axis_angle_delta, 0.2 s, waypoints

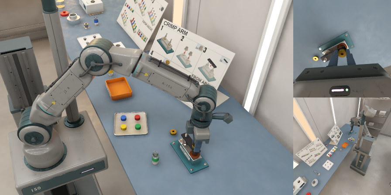R 350 503 94, -1 -1 -100, 92 -39 -1, 24. Base. Camera 915 41 929, -69 32 -65, 42 91 0

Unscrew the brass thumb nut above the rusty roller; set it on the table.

position: 0.0 -0.1 0.0; rotation: 0.00 0.00 1.00 17.7; gripper: 0.0
base: 0.0 0.0 0.0
